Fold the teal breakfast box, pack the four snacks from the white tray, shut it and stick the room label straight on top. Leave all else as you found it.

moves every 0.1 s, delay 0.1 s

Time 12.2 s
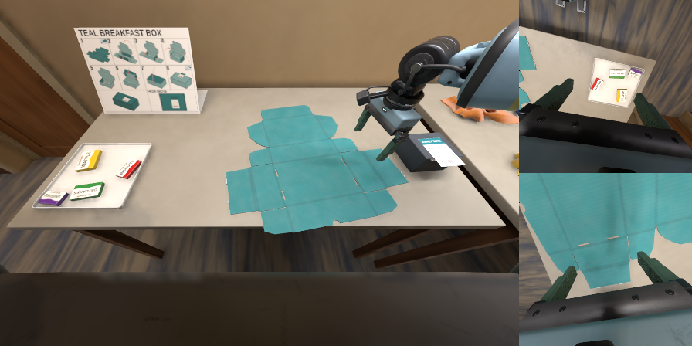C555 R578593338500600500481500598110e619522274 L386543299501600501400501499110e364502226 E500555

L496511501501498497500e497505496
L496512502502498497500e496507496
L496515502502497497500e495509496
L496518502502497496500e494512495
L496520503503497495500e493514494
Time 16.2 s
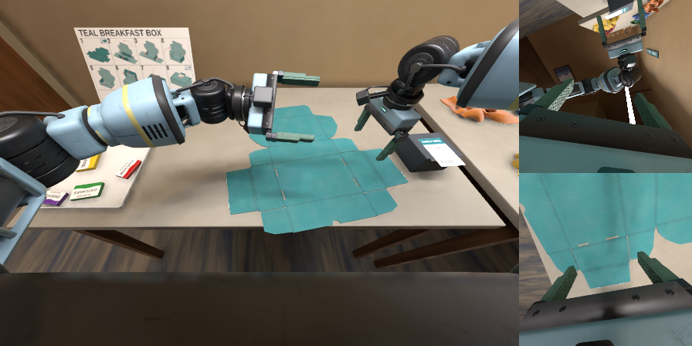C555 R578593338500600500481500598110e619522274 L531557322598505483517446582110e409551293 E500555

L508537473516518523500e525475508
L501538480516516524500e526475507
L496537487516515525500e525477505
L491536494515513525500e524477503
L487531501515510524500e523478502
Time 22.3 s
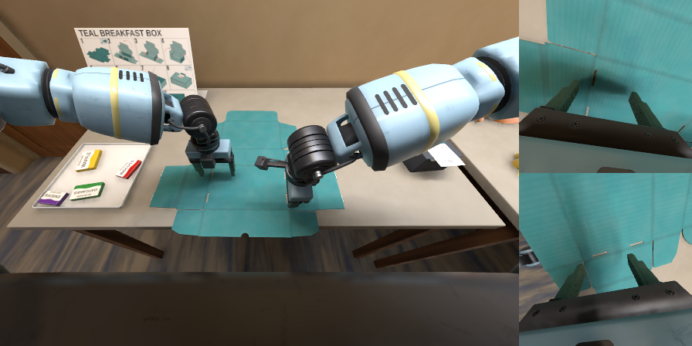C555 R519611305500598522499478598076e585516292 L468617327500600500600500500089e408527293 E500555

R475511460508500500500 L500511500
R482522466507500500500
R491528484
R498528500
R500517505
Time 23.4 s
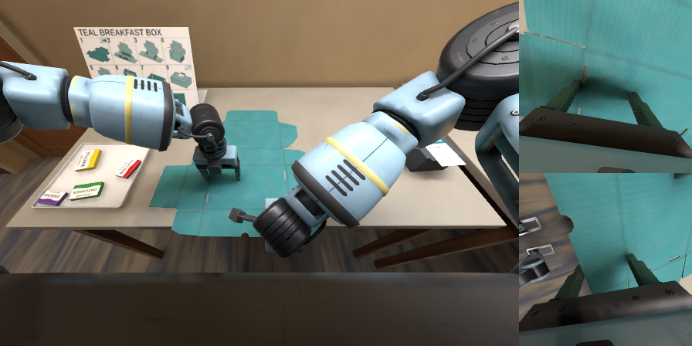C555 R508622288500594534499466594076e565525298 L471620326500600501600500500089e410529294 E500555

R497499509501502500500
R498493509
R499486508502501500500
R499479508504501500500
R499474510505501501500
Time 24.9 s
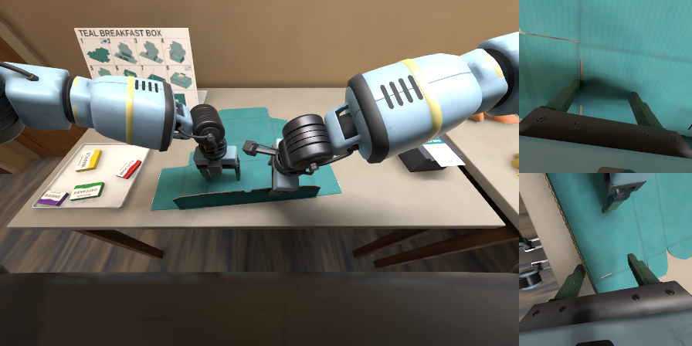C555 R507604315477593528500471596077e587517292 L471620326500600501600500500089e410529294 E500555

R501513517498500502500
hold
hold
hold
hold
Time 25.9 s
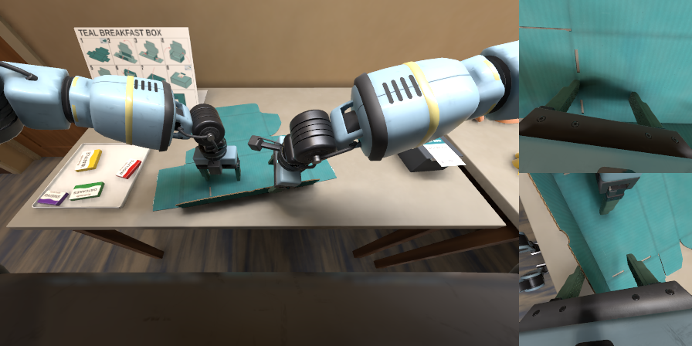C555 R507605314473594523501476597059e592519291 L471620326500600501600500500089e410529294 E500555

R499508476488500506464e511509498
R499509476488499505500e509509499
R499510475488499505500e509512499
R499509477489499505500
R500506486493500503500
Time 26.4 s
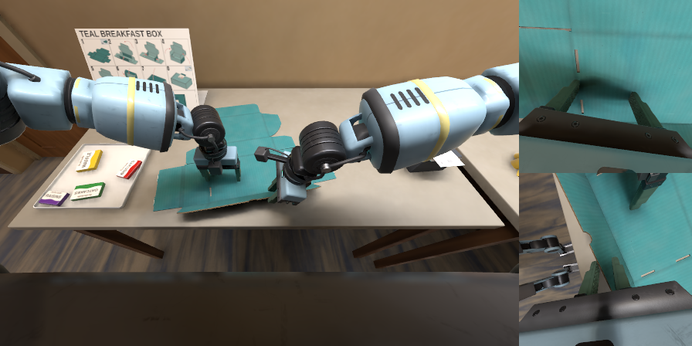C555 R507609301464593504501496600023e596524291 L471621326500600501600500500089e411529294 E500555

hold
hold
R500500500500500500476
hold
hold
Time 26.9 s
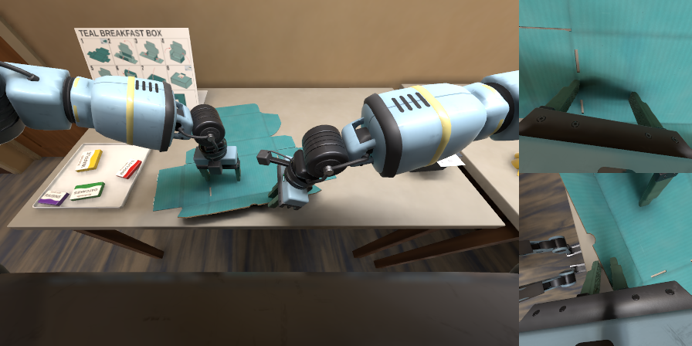C555 R507610299463593501501500600016e598526290 L471620326500600501600500500089e410529294 E500555

R501502500499500500500
hold
hold
hold
hold
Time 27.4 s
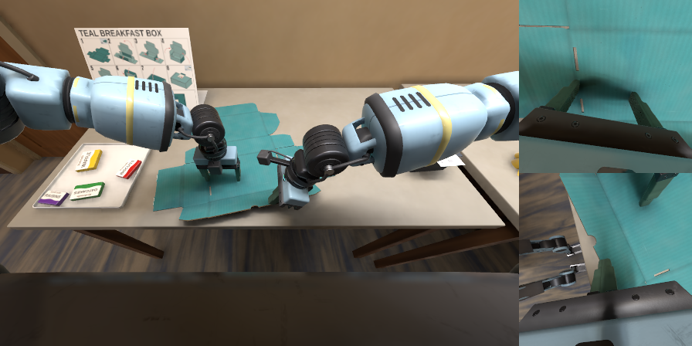C555 R507610299463593500501500600000e598526290 L471620326500600501600500500089e410529294 E500555

hold
L500500501500500500500
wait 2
R500500500
hold
R500499500500500500534 L499499501500499500500
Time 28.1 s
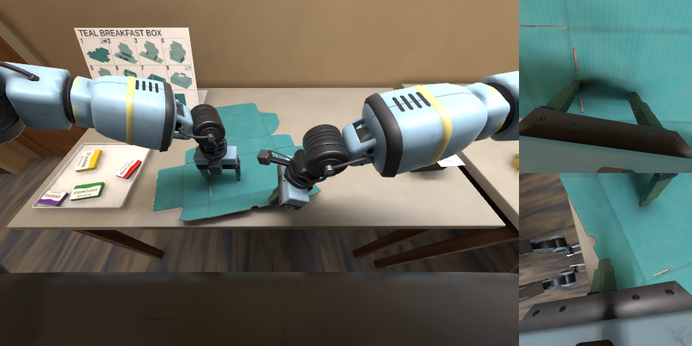C555 R507610299463593500501500600000e598526290 L471620326500600501600500500089e410529294 E500555

R500495500 L496494506500494500500
R501492500501499500500 L493489513499489500500
R503493500507496501500 L491493518499487500500
R505496500512494501500 L491501518500487500500
R506499499514493501500 L494511511500492500500
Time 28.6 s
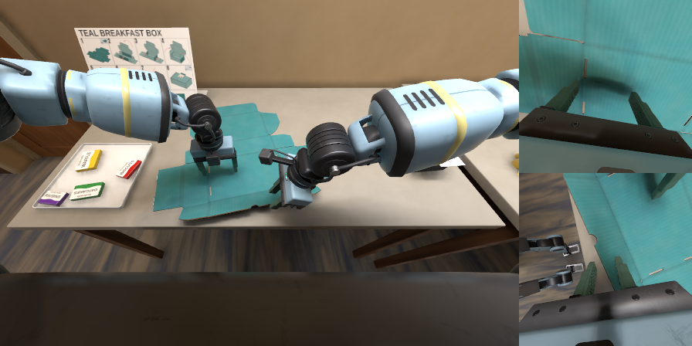C555 R509607299461592507496491599034e600524289 L467618333500600500598500518089e410529293 E500555

R507499499514492501500 L498515503
R507499500514492502500 L500511500500500500500
R507499500514493502500e510503494
R507500500514493501500
R505502502513493501500
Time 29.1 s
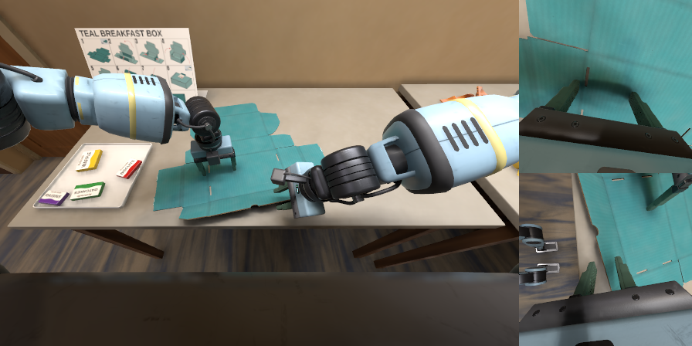C555 R512606299456586526483464592034e606525286 L466620334500600500598500520089e410531294 E500555

R502514508508496501500
R498524513
R497519514
R497508513
R498498512e495492502
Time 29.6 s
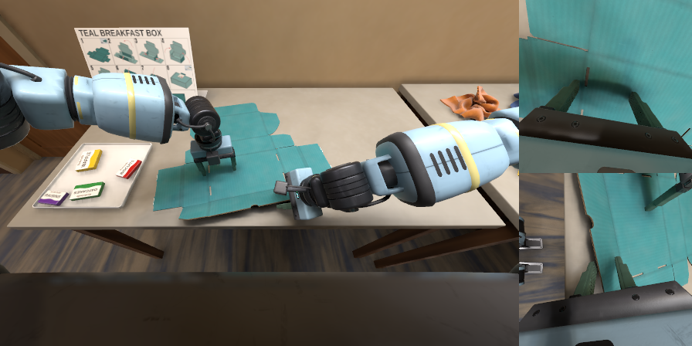C555 R512613304455584530480458588034e606532287 L466620334500600500598500520089e410531294 E500555

R498493513
R497493514
R497496513
R498497509
hold
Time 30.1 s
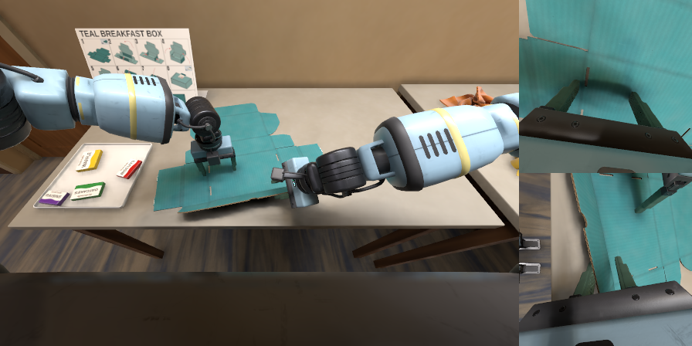C555 R510611310455584530480458588034e604528288 L466621334500600500598500521089e410531294 E500555

hold
R500501501500500500466
hold
hold
hold
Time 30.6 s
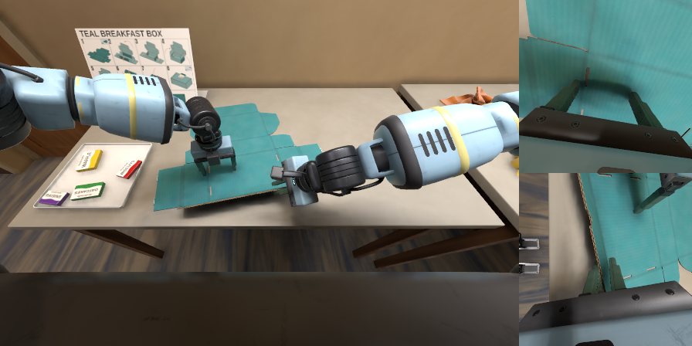C555 R510611310455584530480457588007e604529288 L466621334500600500598500521089e410531294 E500555

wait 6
R500501502
hold
hold
R500501506493500498500e493491502 Le501504501
R499499509485500496500e488488504
R498499510483500496500e486489505
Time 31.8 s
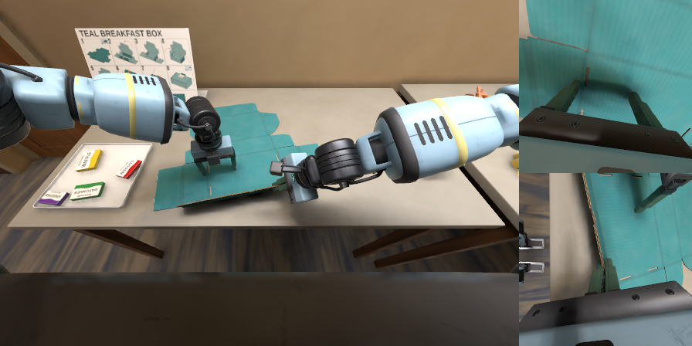C555 R510610311456587523478465591002e603526288 L466620334500600501598500521089e410531294 E500555

R498500510484501496500
R498500510484501496500
R498501509484501496500
R498501509484501496500
R498501509484500496500
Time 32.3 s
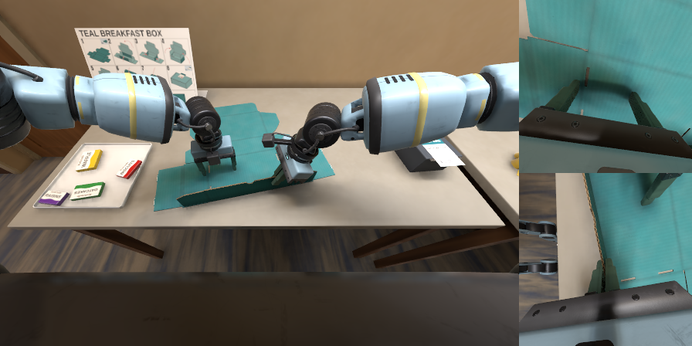C555 R509609315463593494477497597002e597527291 L467620334500600500598500521089e410531294 E500555

R498502509484500496500
R498502508484501496500
R498503508484501496500
R498503507483501496500
R498503507483501496500
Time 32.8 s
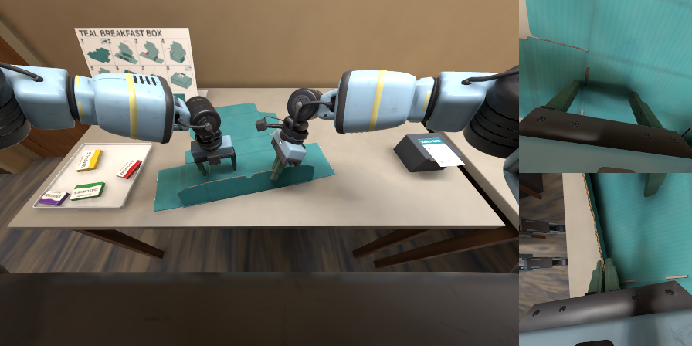C555 R509610319470588462478532592002e585537297 L467620334500600500598500521089e410531294 E500555

R498504507483500496500
R498504507484500496500
R498504506486500496500
R499502501497501499500e493500501
R500499497509501501500
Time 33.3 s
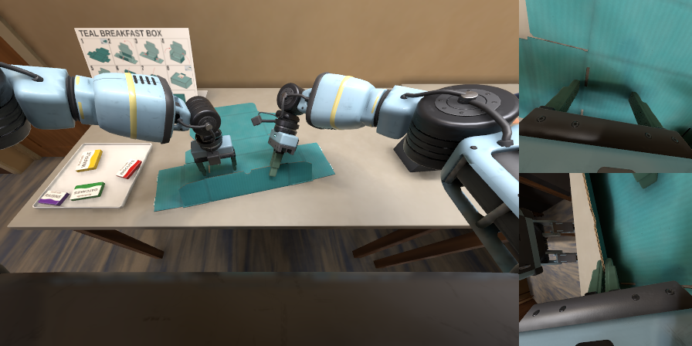C555 R508611322475578443480553582002e572544299 L467620334500600500598500522089e410531294 E500555

R501498495515500503500
R501499494515500503500
R501499495515500503500
R501500495514500503500
R501500495514500503500
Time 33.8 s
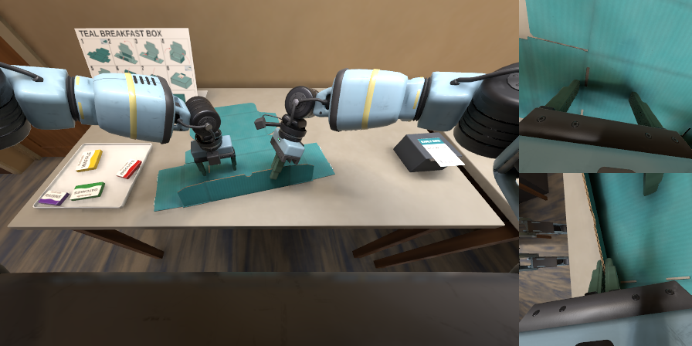C555 R509610319469590468478525594002e587535296 L466620334500600501598500521089e410531294 E500555

R501500494515500503500
R501501494515500503500
R500501495513500503500e512484494
R500501497508500502500
hold
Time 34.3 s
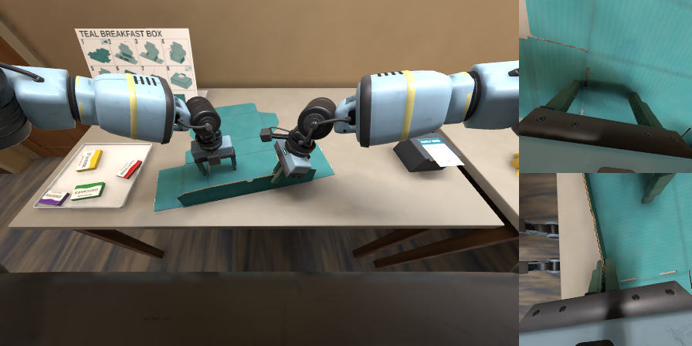C555 R509610316463593491477500597002e594528293 L466621334500600501598500521089e410531294 E500555

hold
hold
L494488500503500495460
L489470501506498489460
L485459505508497485460
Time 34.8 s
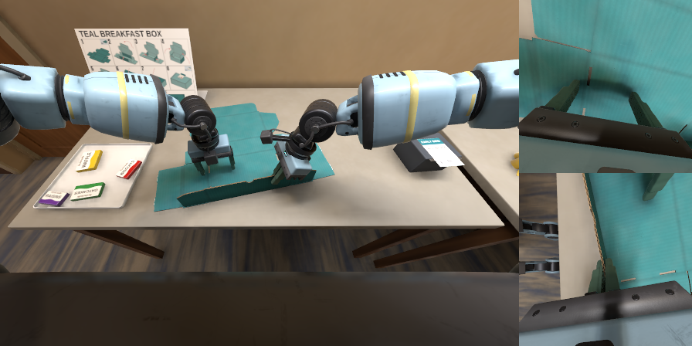C555 R509610315463593491477500597002e594527292 L465617334505600504597495522083e407530293 E500555

L483461507509497484460
L480467513510496484500
L476473520510496484500
L472481525509496484500
L471487528509496484500
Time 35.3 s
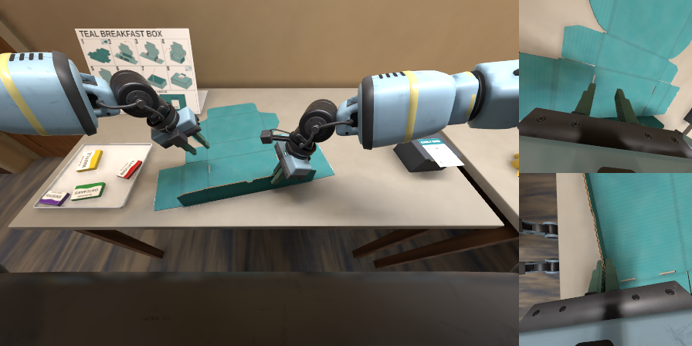C555 R509610316463593492477499597002e595527292 L454599341533592522589462524036e384527279 E500555

L471490529510496484500
L471491529510495483500
R501498501499500503500 L471492529510495483500
R503495501498500506500 L471492530510496484500
R504492501497500508500 L471494531510496485500
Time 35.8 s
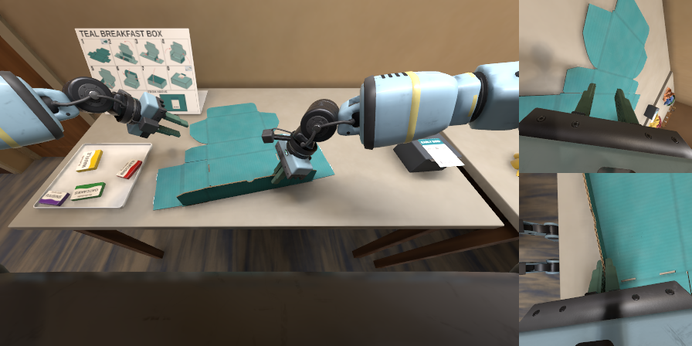C555 R510609316461592491477500597002e596528292 L438593357556572541571433522036e372538268 E500555

R504492501497501509500 L472497531510496484500
R504493501498501509500 L477508531510496484500
R504493501498500508500 L484520530510496485500
R503496500498500505500 L494533525509496488500
L504539521506497491500
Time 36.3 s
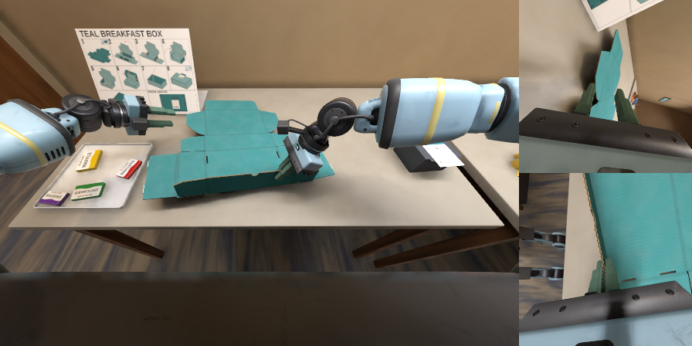C555 R512605316449585488477500597002e604532288 L426598373570545556547413512036e373555267 E500555

L515528519503498495500
L524512518
L528503518501500500500
L526503517
L515501511
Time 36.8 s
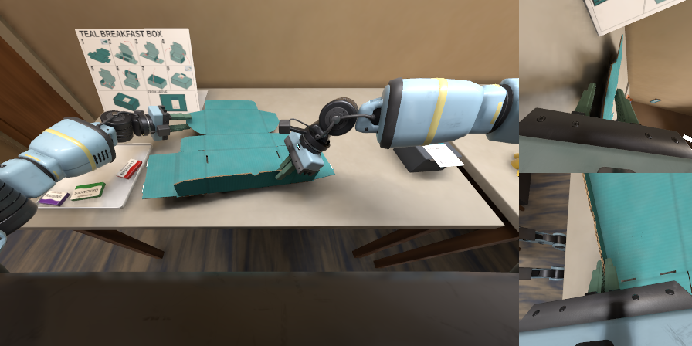C555 R512605316449585488477500597002e605533288 L437608384571538559541409509036e388568277 E500555

L505500504
hold
L500500499500500500475
hold
hold
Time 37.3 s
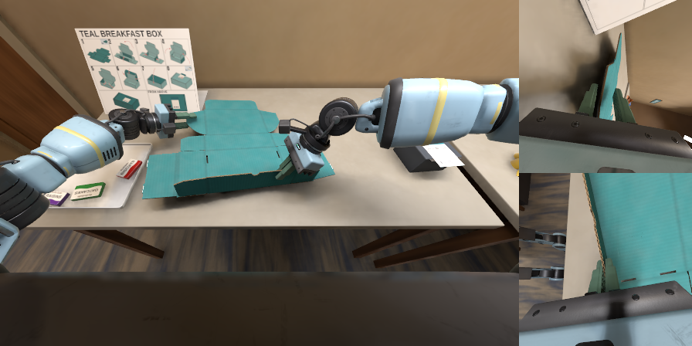C555 R512605316449585488477500597002e605533288 L438608385571538559541409509015e389568278 E500555

hold
hold
hold
R498504500500500498500 L500502500502500502500
R496507499501500495500 L500504499504500504500
R495509499501500493500 L500505498504500505500
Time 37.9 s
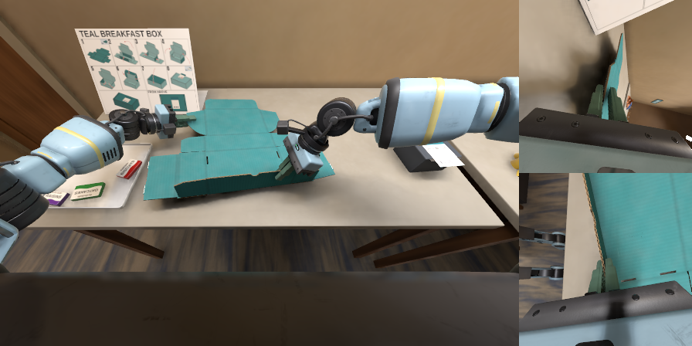C555 R511606316452587489477500597002e602531289 L438609385570538560544410506011e388568278 E500555

R495508499501500493500 L500504499504500505500
R496508499502500493500 L500504499504500505500
R496507499502500493540 L500504498504500505500
R497504500501500495540 L501503498503500503500
R499502500500500498540
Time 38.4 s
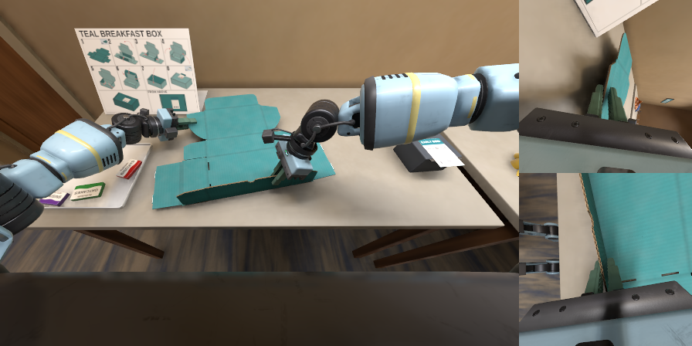C555 R509610316463593492477500597023e595528292 L438611384567540563551414500011e387569276 E500555

R500500500500500500540
R500500500
hold
R501498499
R505488496e504490496
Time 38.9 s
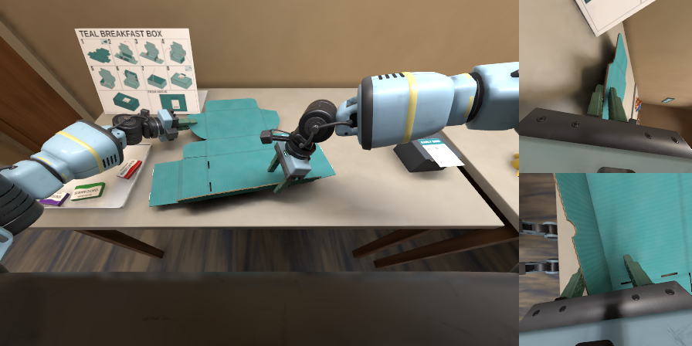C555 R509610315463593492477500597064e595528292 L438611384567540563551414500011e387569276 E500555

R509477493500500501500 Le498496501
R513467495498500508500
R516464503496500515480
R521478519496500517500 L500501500
R524494534496499515500
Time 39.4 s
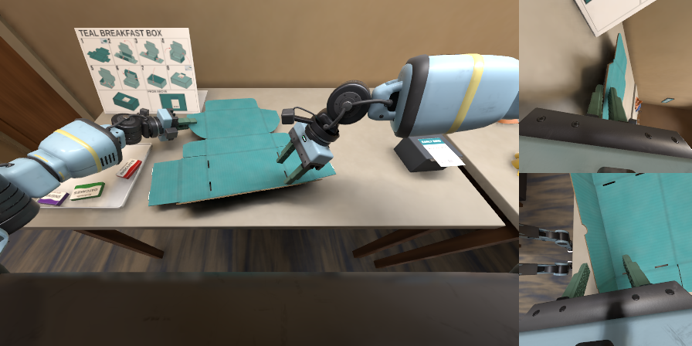C555 R516595316450586489477500597053e606525286 L438610384567540563551414500011e386567276 E500555

R525503540496499514500
R525507539497500515500
R522519531497500515500
R517533522497500513500e496535502
R512542512498500508500e493531503
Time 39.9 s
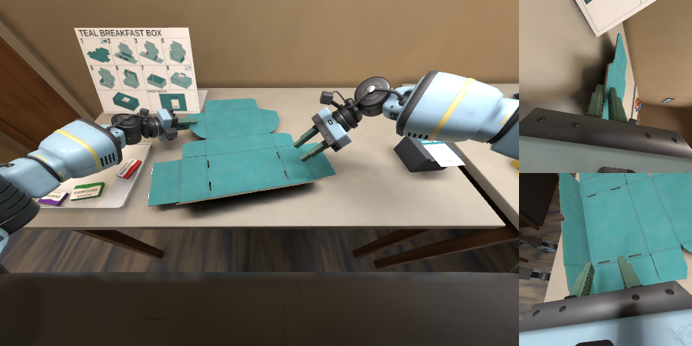C555 R529602335427567482477500597043e612547283 L438610384567540563551414500011e386567276 E500555

R507545504500500503500e493527502
R499540500e492522502
R494531498e492516502
R494516499500500500500
R499508499
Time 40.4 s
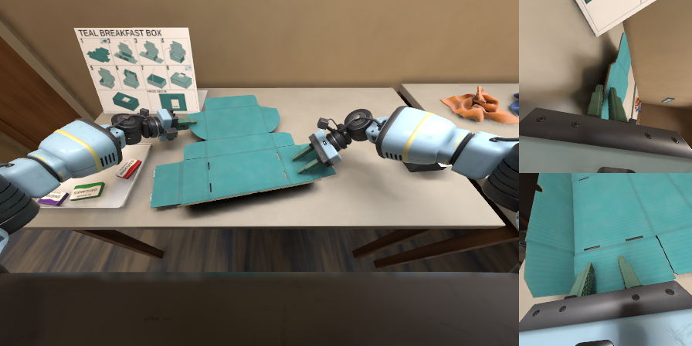C555 R529619337425563482477500597043e608557284 L438611384567540563551414500011e386568276 E500555

hold
hold
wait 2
L500499502
hold
hold
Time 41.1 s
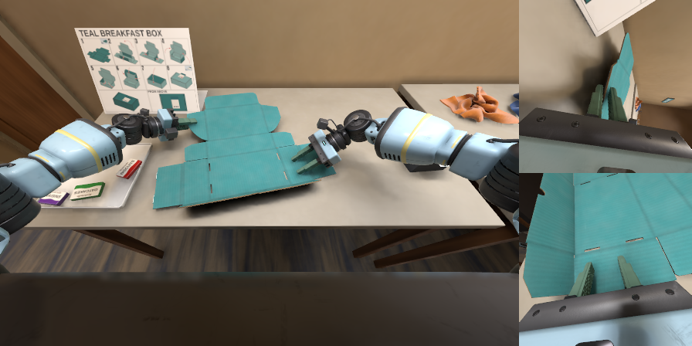C555 R529619337424563482477500597043e608558284 L438610384567540563551414500011e386568277 E500555

L499500501
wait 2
L500491498507503498500
L500481494514506497500
L500477491517508497500
L501477490517509497500
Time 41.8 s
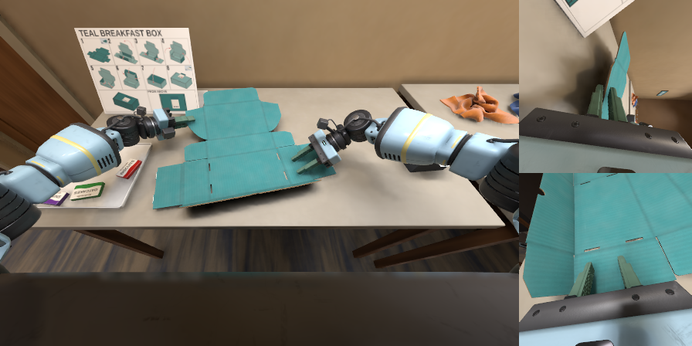C555 R529619337424563482477500597043e609558284 L438605382571529564548414486011e385570274 E500555

L502479489517510498500
L502480489517510499500
L503482488515511500500
L503484488513512502500
L503486488511514504500
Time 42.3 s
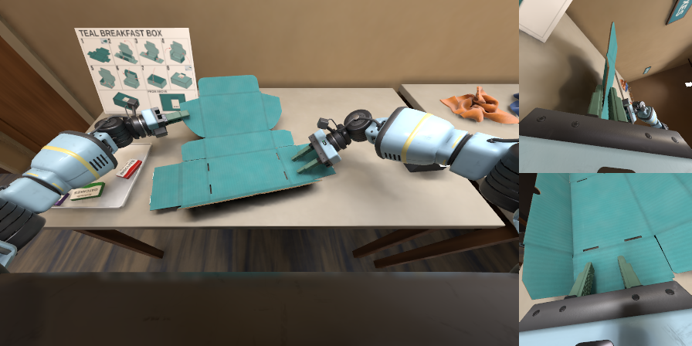C555 R529619337424563482477500597043e609558284 L439594375585510553540424449011e384576270 E500555

L503488488509516506500
R500508498 L504488488508516508500
L504489488508515509500
L504491488508514509500
L504491488509514510500
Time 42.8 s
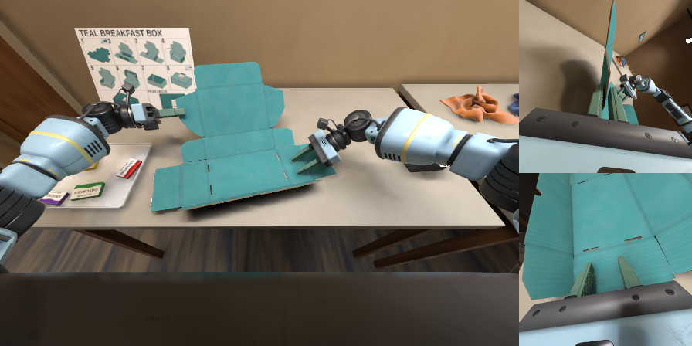C555 R529619336424563482477500597043e609558284 L440587368594516529533439428011e386570276 E500555

L504492488509514511500
L504492487508513511500
L505493487508512512500
L505494487509512513500
L504495487509511513500
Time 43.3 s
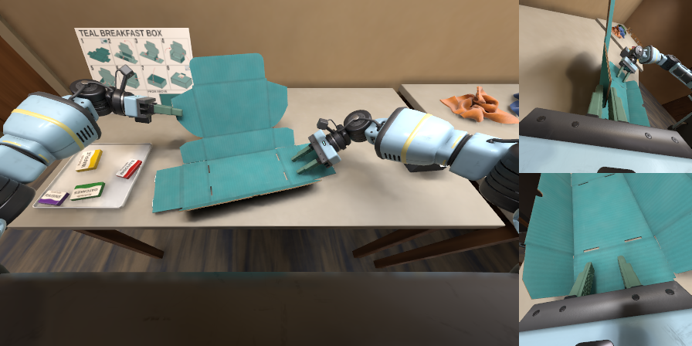C555 R529619336424563482477500597043e609558284 L442583361593534510525459412011e386563278 E500555

L504495486509510512489
L505495482512506510500
L506495478516502506500
L506498475517501504500
L507499475517501505500
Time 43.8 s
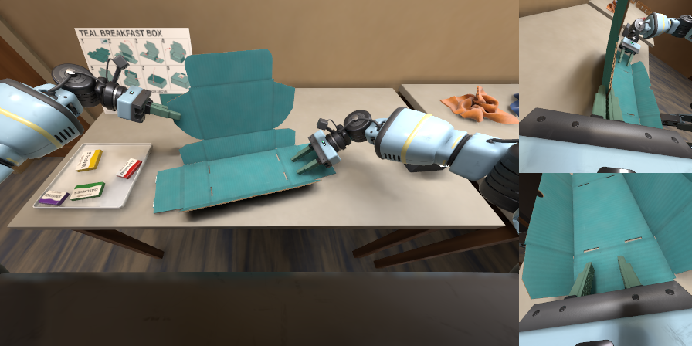C555 R529619336425563482477500597043e609558284 L444580351588546514522487403002e376560269 E500555

L507500475517501505500e477495472
L507503475517501505500
L507504475516501505500
L508506475516501506500
L507509476517500506500
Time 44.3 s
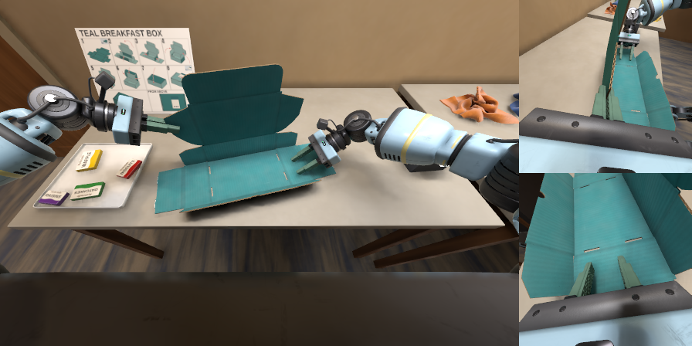C555 R529619336425563482477500597043e609558284 L447580337584545529522521405002e364558253 E500555

L507511477517500505500
L506514478516501505500
L506516479516501505500
L505519480516501505500
L505521481516501505500
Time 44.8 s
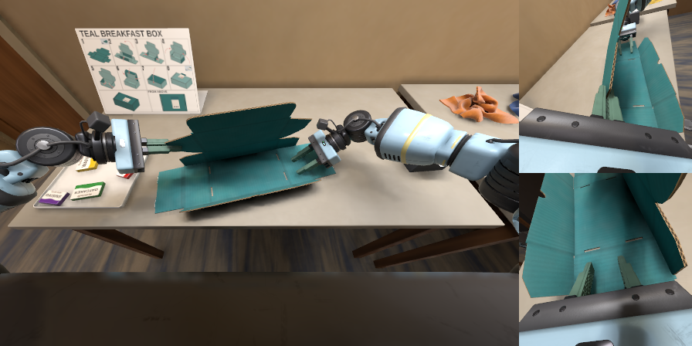C555 R529619337425563482477500597043e608558285 L450584326581539543520551416002e359557242 E500555

L504523483516501504500
L504524485515501504500
L503523485515500505500
L503522487515499505500
L501516494509499504500
